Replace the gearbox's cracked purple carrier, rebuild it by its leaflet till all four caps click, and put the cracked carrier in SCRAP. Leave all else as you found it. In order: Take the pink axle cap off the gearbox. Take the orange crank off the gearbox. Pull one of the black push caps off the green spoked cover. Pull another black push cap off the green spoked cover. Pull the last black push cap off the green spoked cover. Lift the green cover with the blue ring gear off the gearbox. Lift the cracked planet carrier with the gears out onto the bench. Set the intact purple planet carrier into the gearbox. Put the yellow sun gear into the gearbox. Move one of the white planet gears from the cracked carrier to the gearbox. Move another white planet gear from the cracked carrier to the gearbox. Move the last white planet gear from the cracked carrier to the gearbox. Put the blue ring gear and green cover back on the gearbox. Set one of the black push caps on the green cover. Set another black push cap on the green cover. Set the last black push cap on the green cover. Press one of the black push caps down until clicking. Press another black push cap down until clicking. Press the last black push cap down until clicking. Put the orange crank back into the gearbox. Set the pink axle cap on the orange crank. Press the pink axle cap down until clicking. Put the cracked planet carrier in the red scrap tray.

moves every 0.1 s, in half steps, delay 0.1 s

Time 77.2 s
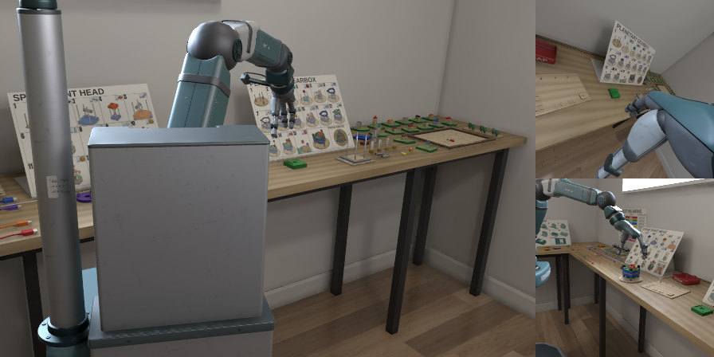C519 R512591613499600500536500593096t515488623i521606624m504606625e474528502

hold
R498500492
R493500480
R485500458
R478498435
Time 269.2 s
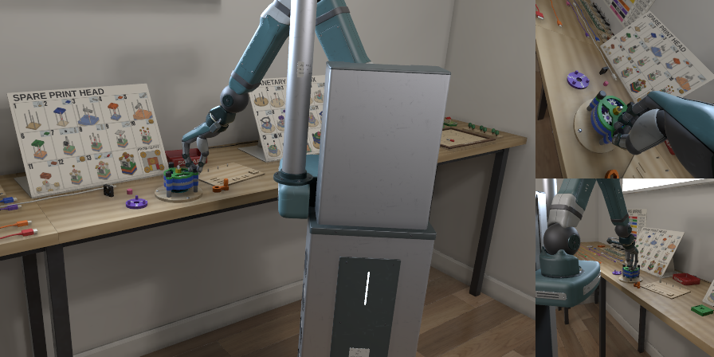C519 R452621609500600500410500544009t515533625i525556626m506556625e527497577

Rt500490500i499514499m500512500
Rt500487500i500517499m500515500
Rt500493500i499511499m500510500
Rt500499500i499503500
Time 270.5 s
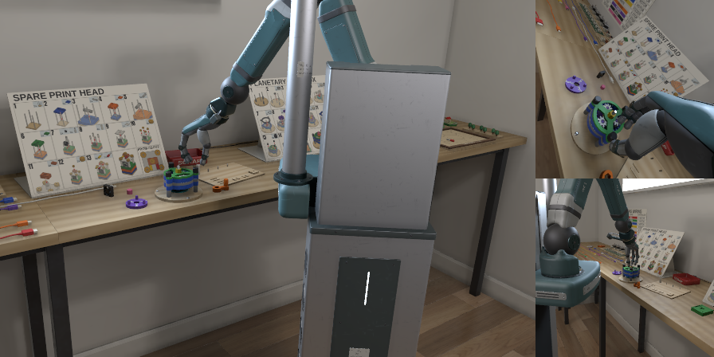C519 R452615609500600500410500544032t515524625i524570625m506570625e531495574

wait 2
Rt504502500i501504500
Rt528514498i502523500m501513503
Rt547534486i503546493m500536503
Rt548552469i502563476m499566489
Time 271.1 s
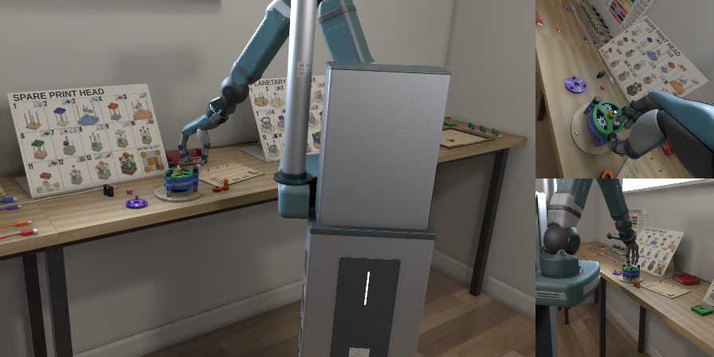C519 R452615609500600500410500544036t531530625i525583626m506577627e531495574

Rt523561456m498566476
Rt496552460i500526481m498545476
Rt486532475m499517487
Rt493511491i499499501m500502498
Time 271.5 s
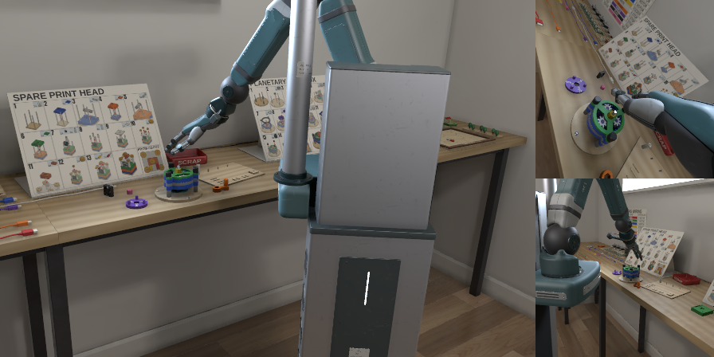C519 R452615609500600500410500544033t566596579i527639602m505648607e531495574

Rt496495505i493478517m499477515
Rt494479513i490445527m499431516
Rt483465513i493422521m501403484
Rt471455503i498429506m502420456
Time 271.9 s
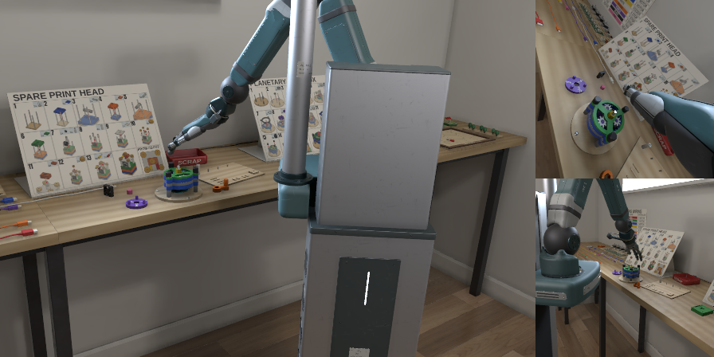C519 R452615609500600500410500544000t555590585i518606624m503604625e531495574

Rt471461494i500457497m503461454
Rt480475494i500483496
Ri500498499m500499492
Rt492495496i499502501m500500497
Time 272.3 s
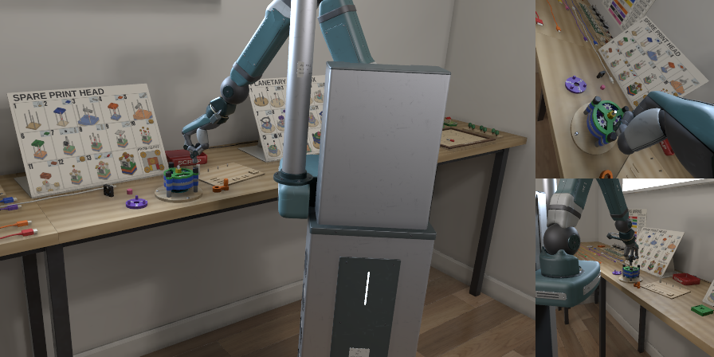C519 R452615609500600500410500544000t530551585i518542622m506543577e531495574

R496498502500500503500t493495497i499504501m500500498
R488498506503500505500t493494497i499505500
R474496513507500513500t494496498i499505500
R460494522511500522500t496497498i499502500
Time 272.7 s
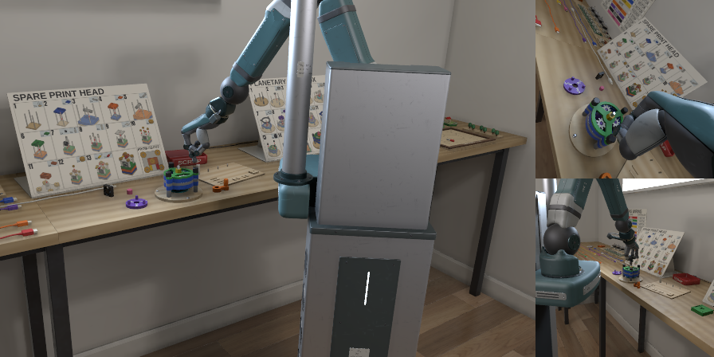C519 R450615610497600501410497544000t524545583i518545622m506543574e530496575

R449492529513500528500t497499498i499503501
R442492531515500530500t498499498i499503502
R450504527513500526500i500501501
R465524518509500520500t500500499i500500501
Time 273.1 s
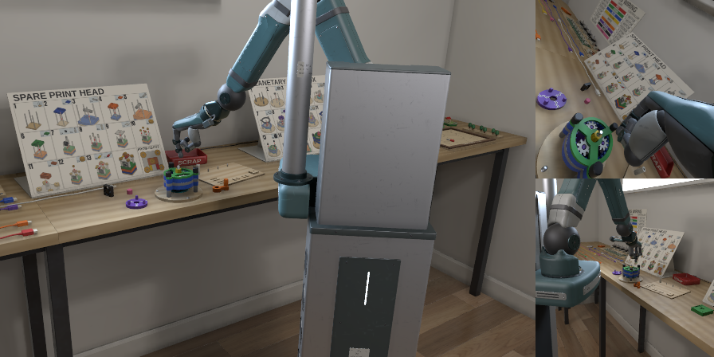C519 R439613616478597511413475543000t521544581i517548624m506543574e523499578

R481532511506500512500
R495528503i500498500
R503522500i500497499
R505518497i500499500
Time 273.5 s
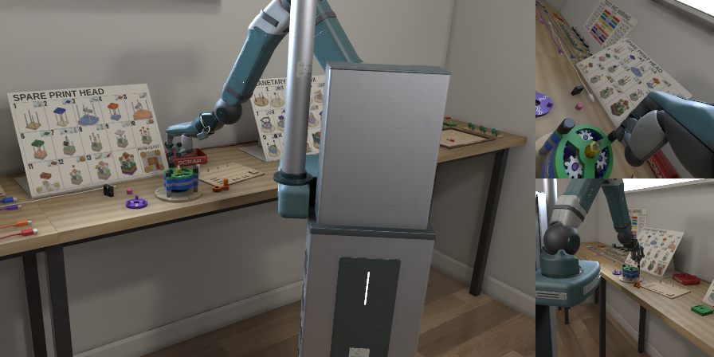C519 R435619618471595514415468542000t521544580i517548624m506543574e518503581

R507522498
R507526498
R507528498
hold
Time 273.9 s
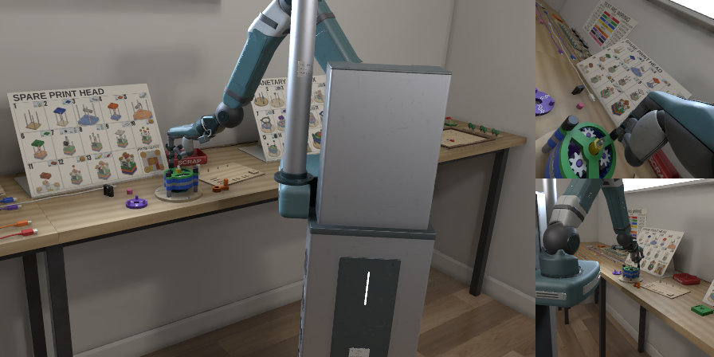C519 R435619617469594515416466541000t521544580i517550625m506543574e517504582

R503526500498500496500i501496499
Ri501495498
Ri501494498
R502520501
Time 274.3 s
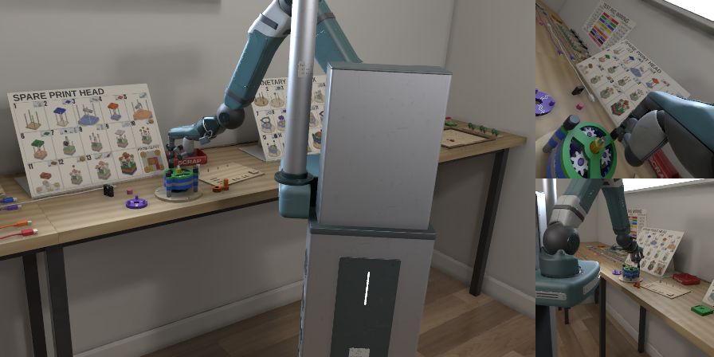C519 R435619617468594515416465542000t521544580i517551626m506543574e517504581

R499508502i501492497
R498494503i501494498
R499480502i501494498
R500470487500498497500i501496499
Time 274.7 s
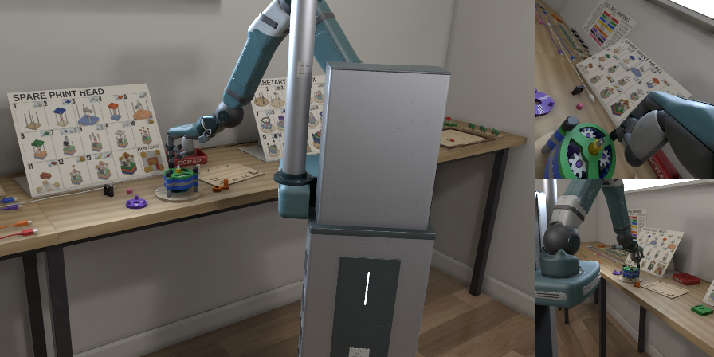C519 R435618618470594514415467542000t521544580i517546624m506543574e519503581

R503466464500494500500i500501500
R506476438500488500500i500502501
R505488420500484500500
R504506421500484500500
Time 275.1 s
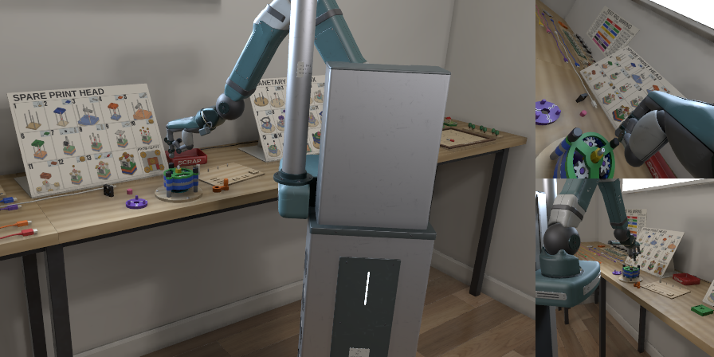C519 R436612608470594513413467536000t521544580i518545624m506543574e524499575

R503528438498488499500i499502501
R501536463498492499500
R501530483
R503522492
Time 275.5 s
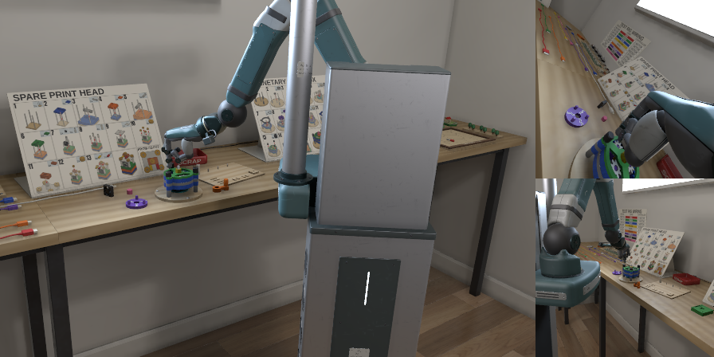C519 R436618598469595510410468530000t521544580i517548624m506543574e520500574

R504518495
R505522497i500498500
R504524498i500498499
R506526499i501497499
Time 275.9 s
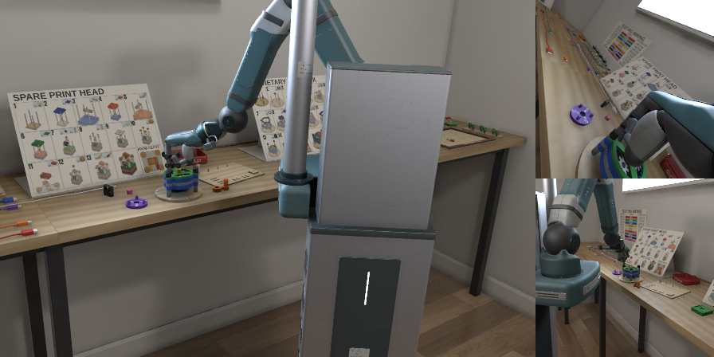C519 R437619597468594510411466530000t521544580i517551625m506543574e518501574

R503526500
Ri501496499
hold
hold
R500514500
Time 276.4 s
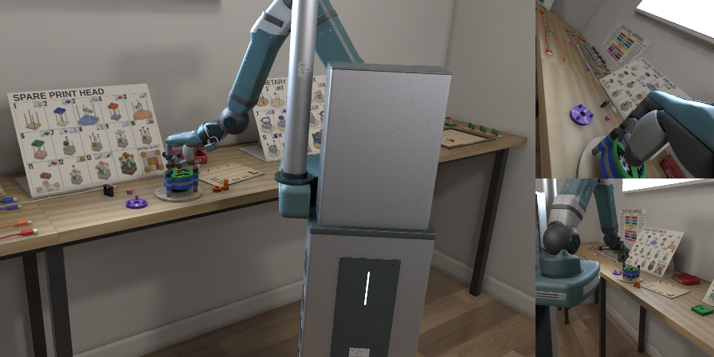C519 R437619597467594511411465530000t521544580i517551625m506543574e518501574

R497500500i501494498
R496486502i501493498
R502474504
R520466516500504500500i500499500
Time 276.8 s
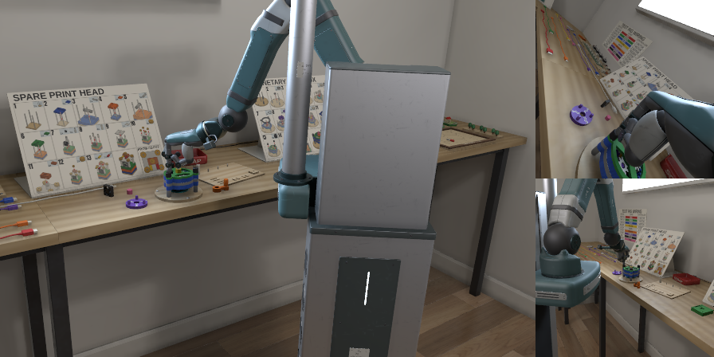C519 R437617597469595510410467530000t521544580i518546624m506543574e521499573

R542470528500510500500i500502501
R562482541500514500500
R569496548500516500500i499502501
R559516542500514500500
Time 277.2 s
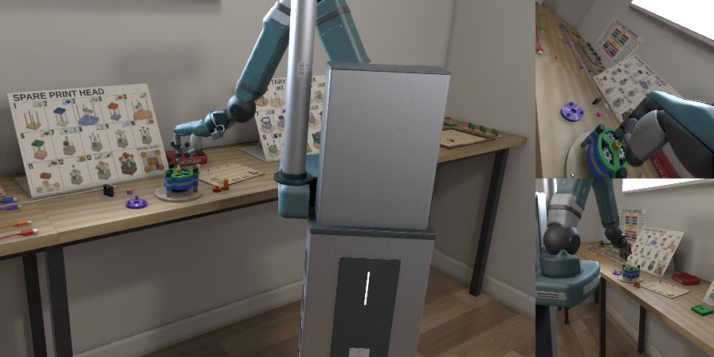C519 R446613603470595512413467536000t521544580i518546624m506543574e530495573

R540534530500510500500
R520536516
R509526507501502498500
R507520501
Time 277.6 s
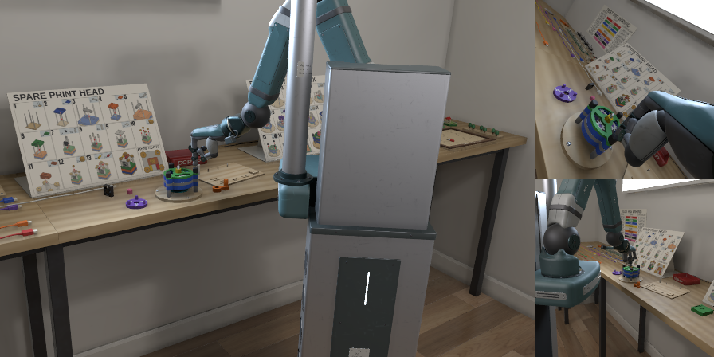C519 R453618608470594514415467542000t521544580i517547624m506543574e527497577

R507520498
R506524499
R506526499
R506526499
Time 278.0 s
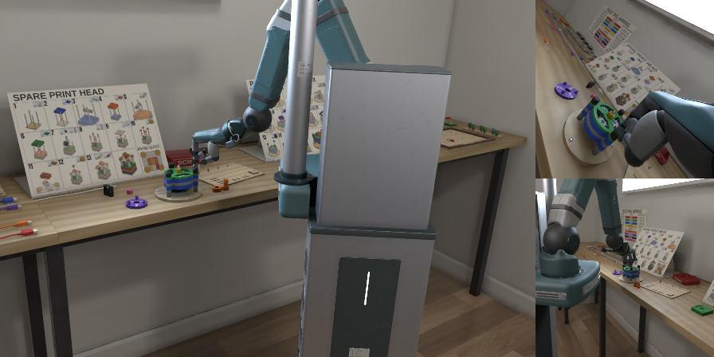C519 R454619608469594515416466542000t521544580i517551626m506543574e525498577

R504526501
hold
hold
R500514503i501494498
R499504504
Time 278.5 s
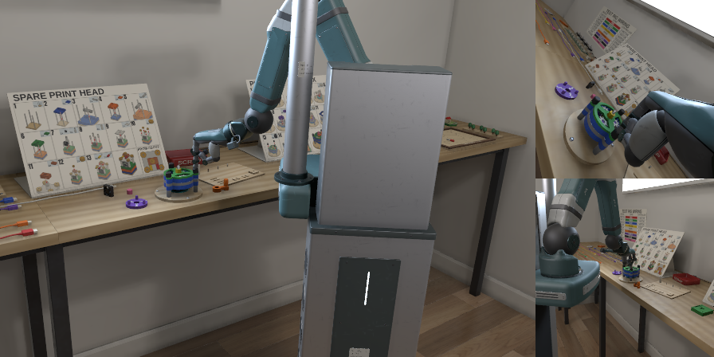C519 R454619608469594515416465542000t521544580i516553626m506543574e526498577

R496490505
R498480503498500496500i501494498
R496476502496500492500
R496482502493500487500i500501500
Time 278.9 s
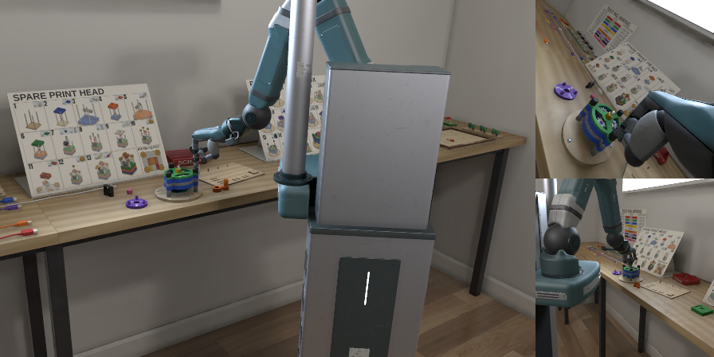C519 R454617609472595514415468542000t521544580i518546624m506543574e530496575

R492488504491500480500
R490494503487500474500
R490494503487500472500i500499500
R492494501487500474500
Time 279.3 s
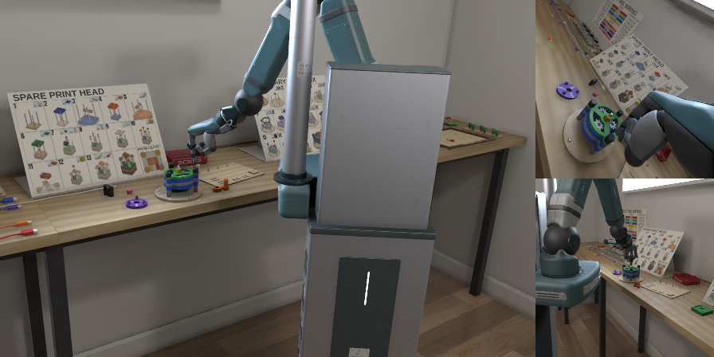C519 R453615609487599506411485544000t521544580i517547624m506543574e532495574

R494496501491500480500
R497498500494500488500i500501500
R500500500498500493500i500502501
R500500500
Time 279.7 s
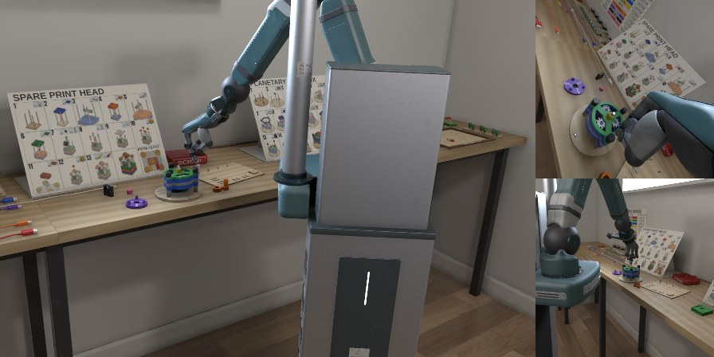C519 R452614609500600500410500544000t521544580i518546624m506543574e532495574

R500500500500500500500i500501500
hold
Ri500501500
Rt499501508i499509503m500500504
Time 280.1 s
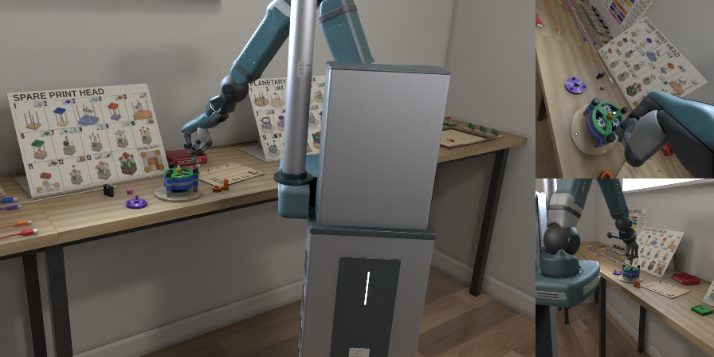C519 R452614609500600500410500544000t521544580i518547624m506543574e532495574

Rt498492529i500528505m499504522
Rt495468543i502543503m499527543
Rt495449534i504546497m500552545
Rt496453516i506533496m501556528
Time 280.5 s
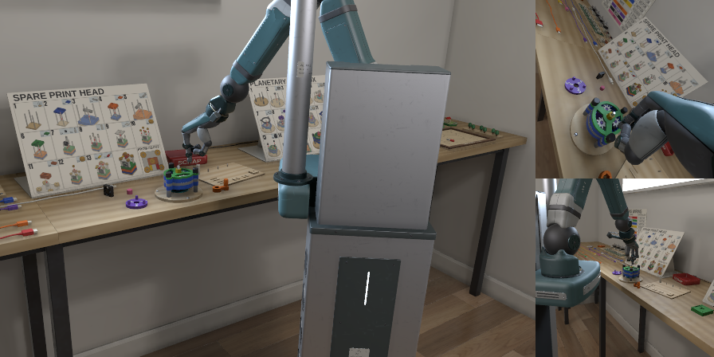C519 R452614609500600500410500544024t518529617i518579629m505555608e532495574

Rt498470501i505519496
Rt500487498m501519500
hold
hold
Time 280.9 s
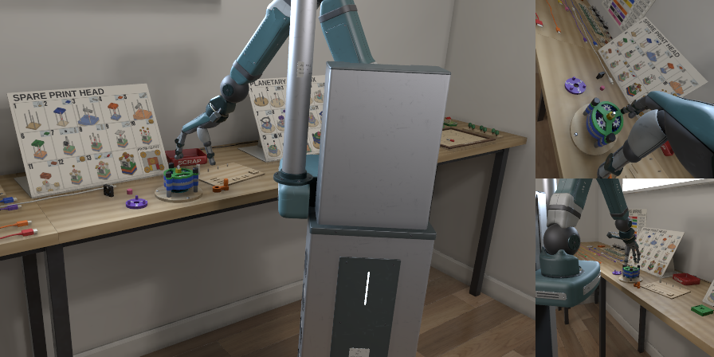C519 R452614609500600500410500544096t515489623i523604625m506604625e532495574

R505498504t500505501i500495500m500494500
R512498507500502500500t500511501i500488500m500488500
R522498515500506500500t500514501m500488500
R532496521500508500500t500513500m500488500
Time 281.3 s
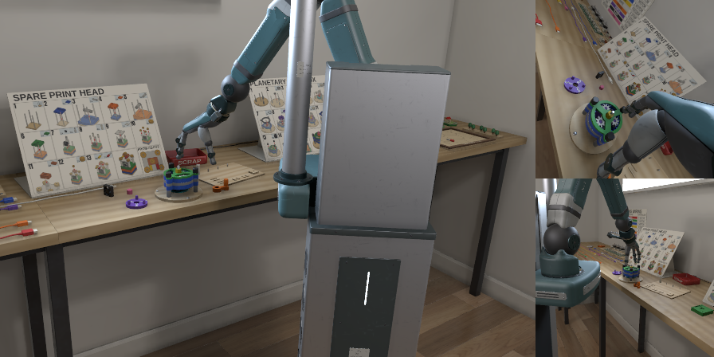C519 R454614610500600500411500545086t516496624i523595627m506598625e533494574

R543494529500512500500t499512500i501492499m500488500
R552492534500514500500t499512500i500487500m500488500
R551496533500514500500t500513500i500487500m500488500
R543502529500512500500t500511500i500488500m500488500
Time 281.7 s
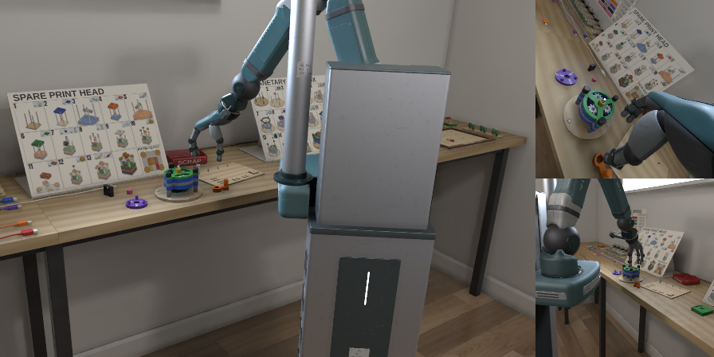C519 R463612615500600500415500553058t515511625i524583625m506583625e539493574

R531518522501508498500t500510500i500495500m500490500
R520534516501504498500t500502500i500495500m500495500
R510548510t500502500i500496500m500497500
R505554504500502500500i500499500
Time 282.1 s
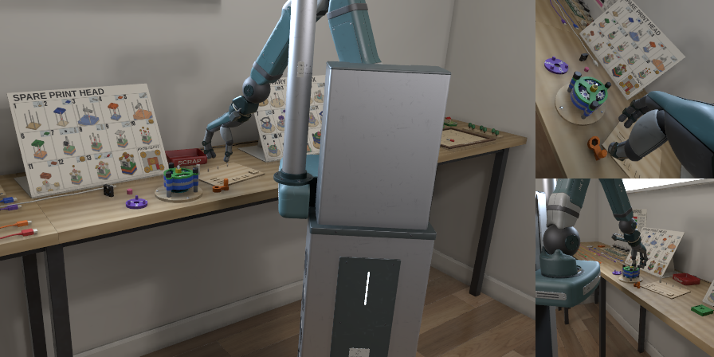C519 R468617619500600500418500557039t515520625i524574625m506573625e536494577

R502550501t501508499i500497500m500495499
R500542500t500503499i500499500m500498499
R500530500t501510498i500494499m500495499
R500518500t500498500i500499500m500502500
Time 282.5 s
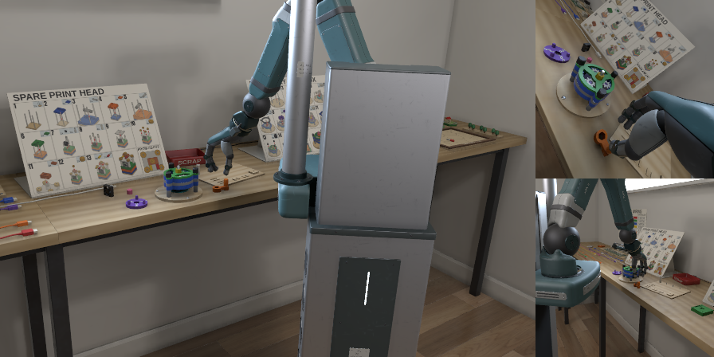C519 R469627620500600500418500557031t515525624i524571625m506569625e529498582

R501508498i500501500m500503501
hold
hold
hold
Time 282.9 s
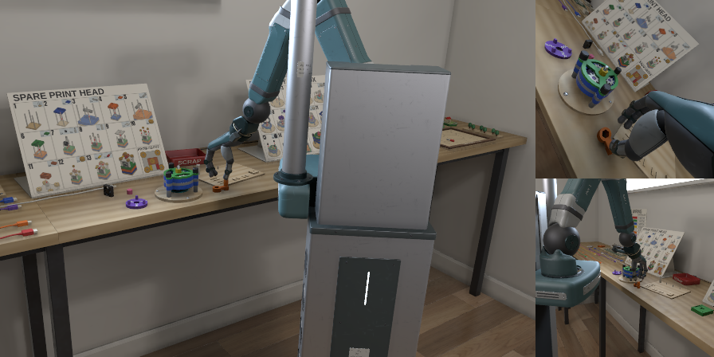C519 R469629619500600500418500557034t515523624i524572625m506572625e528498583

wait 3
R495502493500498500500
R493504487500496500500
R493514487500496500500
R495524491500496500500
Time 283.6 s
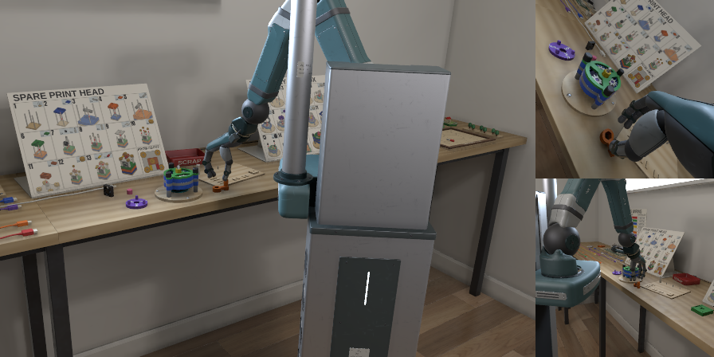C519 R468630618500600500417500556034t515523624i524572625m506572625e527499583

R497530495
R498530499
R500528500
R500522500
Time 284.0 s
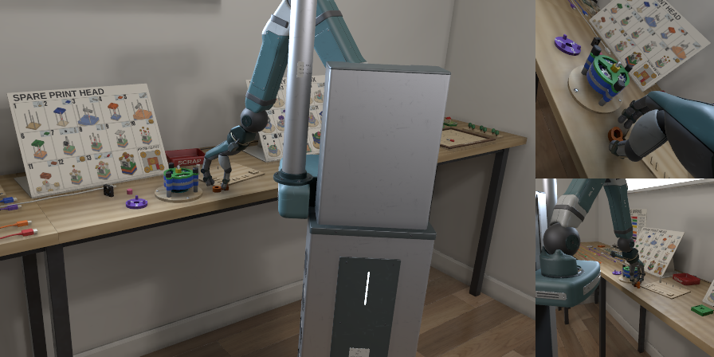C519 R467637617500600500416500555034t515523624i524572625m506572625e522503586

hold
hold
R500500500
hold
hold
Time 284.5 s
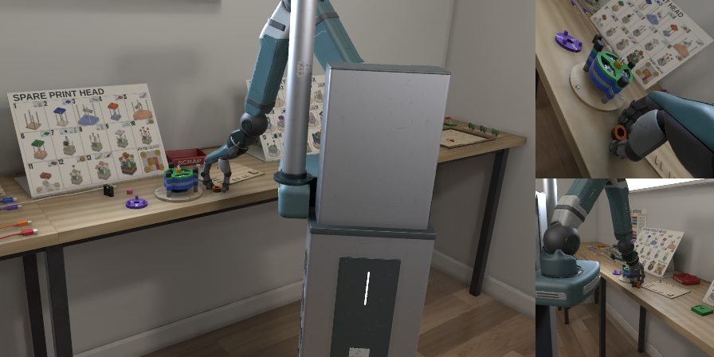C519 R467638617500600500416500555034t515523624i524572625m506572625e520504586

hold
Rt500510500i500489500m500489500
Rt500503500i500499500m500498499
Rt500509498i500496499m500495498
Rt501514496i499494498m500494497
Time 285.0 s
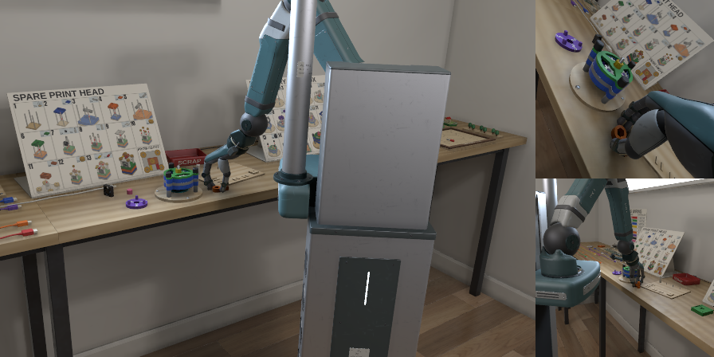C519 R467638617500600500416500555024t515528624i524567625m506566625e520504586

Rt501515496m500492498
Rt500496501i500502501m500502501
Rt500501500i499500500m500499500
Rt500507498i499497499m500497499
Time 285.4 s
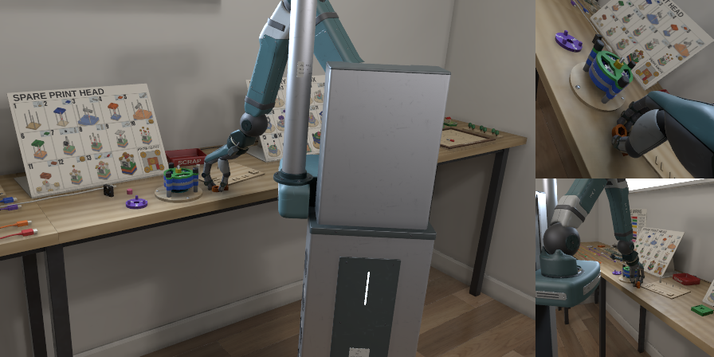C519 R467638617500600500416500555021t516530623i524566625m506566625e520503586

Rt501512497i499495499m500495498
Rt501513497i500494499m500494498
R500494500t501511497
R500484500t500511497i500493498m500493498
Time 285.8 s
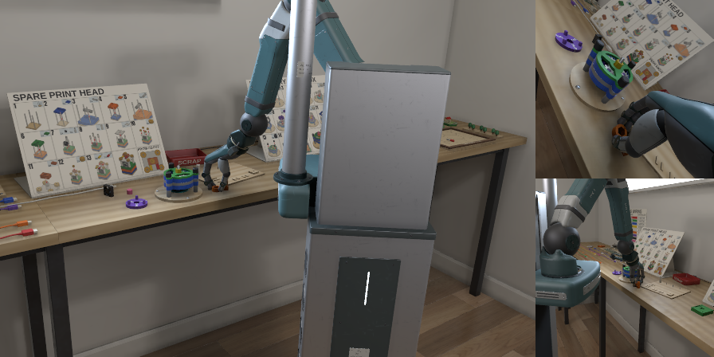C519 R467638617500600500416500555019t516532623i523566625m506565624e521503586

R500466500t500512497i499493498
R497442498m499492498
R489424494500498500500
R481414492500496500500
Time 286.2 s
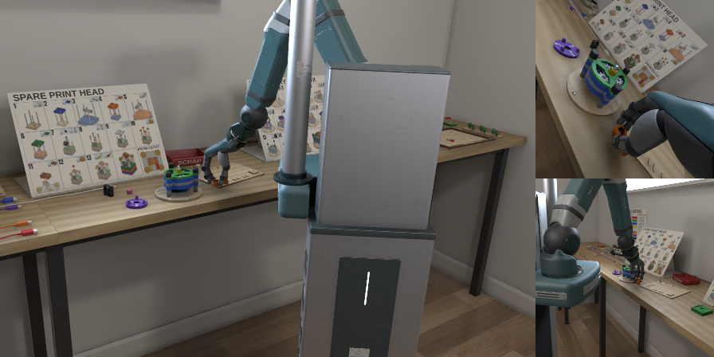C519 R466629617500600500416500555018t516532624i524565625m506565625e529497580

R466422488500492500500
R448438482500488500500t501513496m500491497
R430460475498486499500t500510497i500498500m500492497
R416478471500484500500t500508497i500499500m500493497
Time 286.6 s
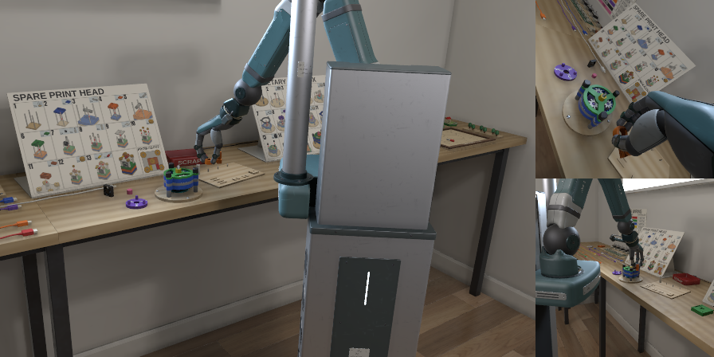C519 R458614614500600500413500549016t516533624i523562624m506565625e534494575

R417492470500486500500
R430502472500488500500t500509497
R452510480500492500500t500511497i500497499m500492497
R476518488
